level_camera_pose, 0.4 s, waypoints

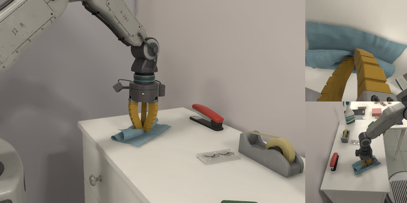R -21 289 779, 0 100 0, -4 -1 -100, 2. Camera 303, 1 25 97, 100 -3 0
R495572445500600500496499400002

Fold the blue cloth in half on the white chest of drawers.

R495572445500600499496499400021
